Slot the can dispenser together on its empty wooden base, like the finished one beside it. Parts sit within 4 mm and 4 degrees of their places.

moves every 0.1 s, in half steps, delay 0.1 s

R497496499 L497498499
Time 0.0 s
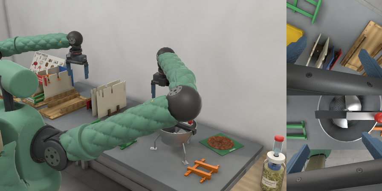C523 R522662613500600500589499454110e526609486 L403658690500600500411500546110e279623703

R497496499 B500496496
B499487486
B497476474
B495465464
B494457455
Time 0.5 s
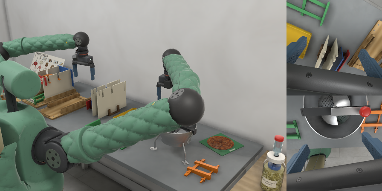C523 R531661600501600499586499449110e528609475 L417658684500600500414500551110e291623703

B494453450
B494452448
B494456453
B495462460
B496473471
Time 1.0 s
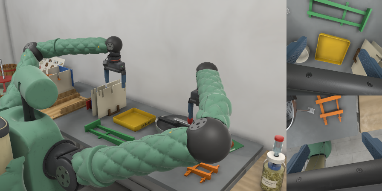C523 R562662547500600500575500434110e533609424 L465658651499600500425499566110e347623694

B498485483
hold
hold
hold
hold
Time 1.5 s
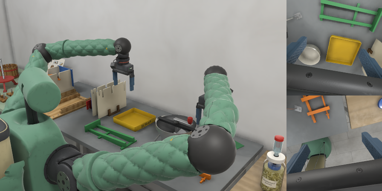C523 R564661540501600499573499432110e533608417 L470658647500600500427500569110e354623693

hold
hold
hold
hold
L494498502
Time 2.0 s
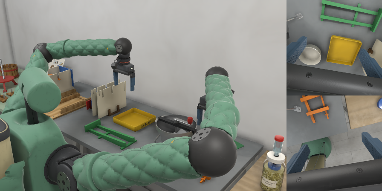C523 R564662539500600500573500432110e533609416 L471658646500600500427500569110e355623692

hold
L495506498500496500500
L491518499500488500500
L484534502500478500500
L478548505500470500500
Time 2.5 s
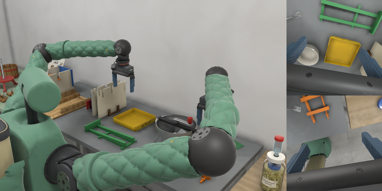C523 R564662539500600500573500432110e533609416 L470661646500600500423500564110e354623693

L476554505500464500500e483516507
L477550503499462498500
L478546500499462498494
L481544501500464500500
L482542503500464500500
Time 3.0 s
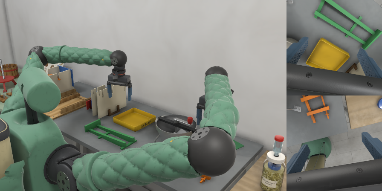C523 R564662539500600500573500432110e533609416 L465675647500600500406500534104e348628694

L482542503500462500500e491510504
L482542503500462500500e491508504
L482538503500462500500e493512505
L481540501500462500500e493514505
L481540501500464500500e493514505
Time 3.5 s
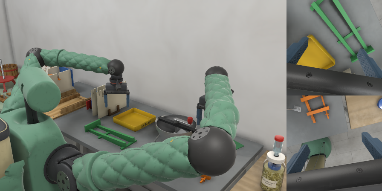C523 R564662539500600500573500432110e533609416 L460687648500600500400500499104e344630695

L482540503500464500500e493516505
L482542503500462500500e493516505
L482542503500462500500e493516505
L482542503501462497500e493516505
L479546502500462500500e494520507
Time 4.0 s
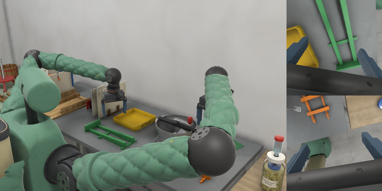C523 R564662539500600500573500432110e533609416 L456699649500600500407500464104e340633696

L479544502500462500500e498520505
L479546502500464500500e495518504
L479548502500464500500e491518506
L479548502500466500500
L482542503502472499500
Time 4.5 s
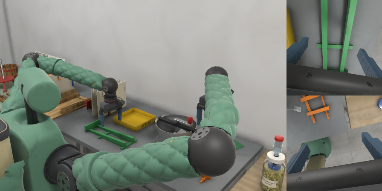C523 R564662539500600500573500432110e533609416 L451714649500600500427500432104e336639697

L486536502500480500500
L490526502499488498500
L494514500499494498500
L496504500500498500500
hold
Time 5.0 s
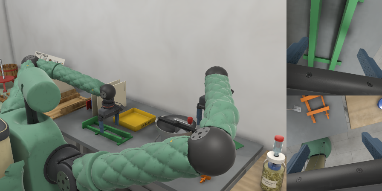C523 R564662539500600500573500432110e533609416 L449720650500600500434500425104e334642698

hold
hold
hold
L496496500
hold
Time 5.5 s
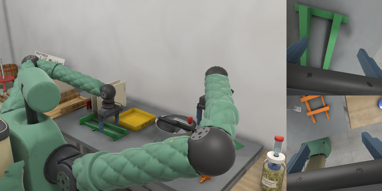C523 R564662539500600500573500432110e533609416 L449720650500600500434500425104e335642698

hold
hold
L487498520
L476498542e465510499
L465500564e445512497
L459500575
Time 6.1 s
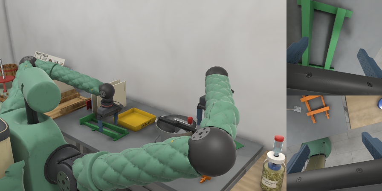C523 R564662539500600500573500432110e533609416 L446720656500600500434500425104e326643697

L458504577
L463510569
L477532544
L488550518e502518504
L497544503
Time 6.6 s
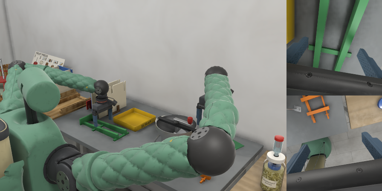C523 R564662539500600500573500432110e533609416 L437724672500600499434500425104e315650696

L500524500502500499460
L497512499502500499460
L497504497500500500460
L497500499500500500460
L499500498500500500490
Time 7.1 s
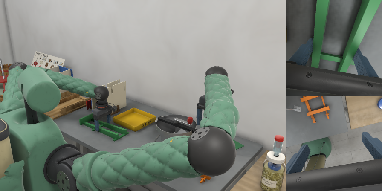C523 R564662539500600500573500432110e533609416 L437731672500600500434500425079e316651697

L500500500500500500490
L498500501500500500490
hold
L497500499
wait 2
L497478499
L497452499
L497424499
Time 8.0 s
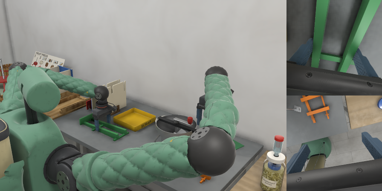C523 R564662540500600500573499432110e533609416 L437730672500600500434500425079e315651697

L498402501e499466492
L496390502e498458490
L496386502500498500500e498460490
L496390500e503464490
L497390499e504462490
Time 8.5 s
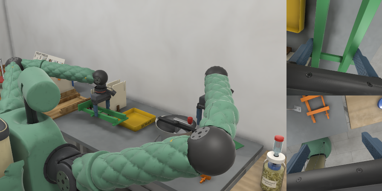C523 R564662539500600500573499432110e533609416 L437705673500600500435500424079e312642694

L498396501e505464491
L493412505500498500500e503474492
L480438519500492500500e486488493
L462464535502484499500e471506492
L446482552502474499500e451522492
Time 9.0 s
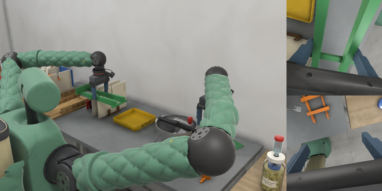C523 R564662539500600500573500432110e533609417 L435681674500600500437500422079e310635691

L435494563502466499500e443528488
L432498566501464497500e440530485
L435496563504462498500e446526485
L438494560504462498500
L443496556503462501500
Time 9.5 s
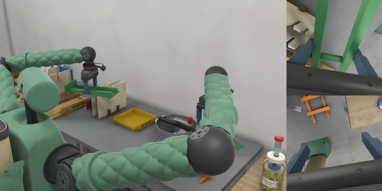C523 R564662540500600500573499432110e533609416 L419679690501600502463502407079e294642687

L443496556503462501500
L446496552504464500500
L447496550504464498500e471518488
L449494549502464499500e474516489
L448494552503462501500e477514490
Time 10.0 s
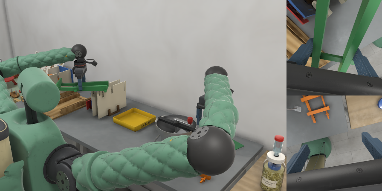C523 R564662540500600500573499432110e533609417 L404679705500600505498505400079e282650683

L446496552503462501500e479518491
L447494550504464500500e481514490
L447498550504464500500
L447506550503464501500
L447522550503466501500
